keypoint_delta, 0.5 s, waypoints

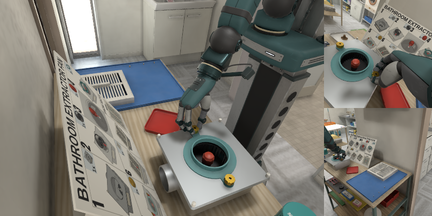R 111 394 399, 13 97 -21, -85 0 -53, 14, tips 14 32 124, 22 61 125, 4 60 124. Base. Camera 496, 3 64 77, 100 -5 0

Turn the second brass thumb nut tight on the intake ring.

R498528558494440374511448409t503511497i499493498m500498499
